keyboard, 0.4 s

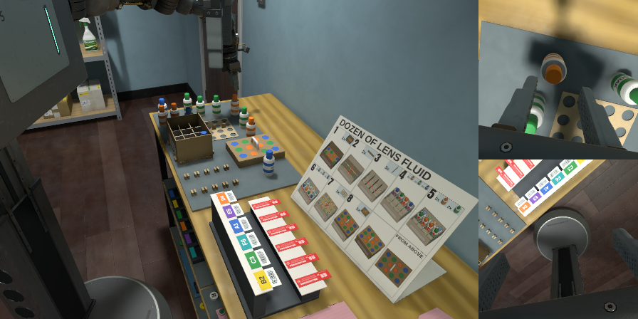R -29 168 555, 0 100 0, -9 0 -100, 110. L -18 579 1384, 15 99 5, 36 -1 -93, 44. Base. Camera 730, 0 58 82, 100 -1 0

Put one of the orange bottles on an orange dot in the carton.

L> d2 f8 w3
